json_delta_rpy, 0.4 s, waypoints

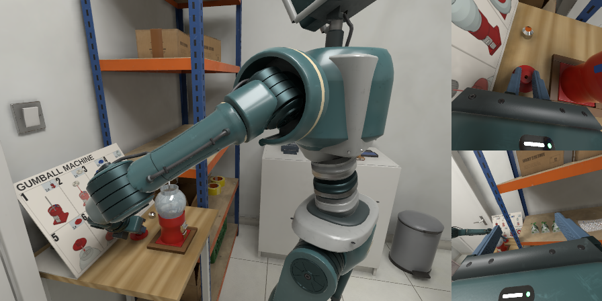R 345 -318 524, 75 66 -7, 66 -75 -1, 110. L 501 307 30, 36 -61 -71, -86 -51 -1, 23. Base. Camera -194 625 526, 64 -71 -30, -74 -67 0

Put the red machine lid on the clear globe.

{"left": {"position": {"x": -3.2, "y": 2.8, "z": 36.7}, "rotation": {"roll": 0.1, "pitch": 0.0, "yaw": 0.0}, "grip": 0.00}}
